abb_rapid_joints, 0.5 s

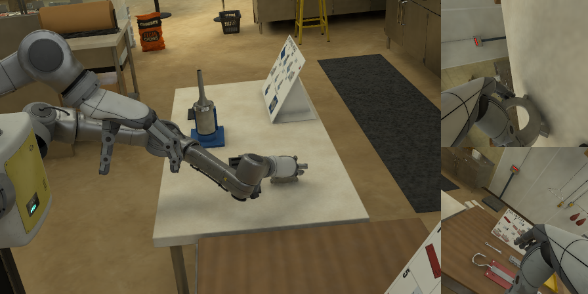R joints 1 134 28 98 123 -71 27, 523 -428 1389, 0 0 -100, 100 0 0, 104, tips 9 -10 133, 25 112 135, 7 113 135, -11 113 131. L joints 66 28 -75 59 10 -85 32, 840 298 931, 2 88 -47, -100 4 2, 104, tips 9 10 133, 26 -112 135, 7 -113 135, -11 -43 71. Torso joints 709. Base. Camera 695 -1200 1794, -4 89 -45, 100 -1 -10
T_ROB_R: MoveAbsJ [0.9,133.7,28.0,98.4,122.9,-71.0,27.1], vmax, fine, tool0;
T_ROB_R: g_MoveTo 103.7;
T_ROB_R: Set_thumb [8.8,-10.0,133.1];
T_ROB_R: Set_index [24.9,112.3,134.9];
T_ROB_R: Set_middle [6.5,112.7,135.3];
T_ROB_R: Set_ring [-11.4,113.1,131.3];
T_ROB_L: MoveAbsJ [66.5,28.1,-74.9,58.6,9.9,-84.7,31.7], vmax, fine, tool0;
T_ROB_L: g_MoveTo 103.7;
T_ROB_L: Set_thumb [8.7,10.5,132.6];
T_ROB_L: Set_index [26.0,-112.4,134.9];
T_ROB_L: Set_middle [7.0,-112.7,135.4];
T_ROB_L: Set_ring [-10.8,-43.4,71.3];
Set_torso [709.1];
Set_base [0.0,0.0,0.0];

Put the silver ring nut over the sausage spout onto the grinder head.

T_ROB_R: Set_thumb [8.8,-9.9,133.1];
T_ROB_L: g_MoveTo 98.2;
T_ROB_L: Set_thumb [8.9,9.9,132.9];
T_ROB_L: Set_index [26.0,-106.5,135.7];
T_ROB_L: Set_middle [7.0,-104.3,135.4];
T_ROB_L: Set_ring [-10.8,-43.4,71.4];
Set_base [-0.1,0.0,0.0];
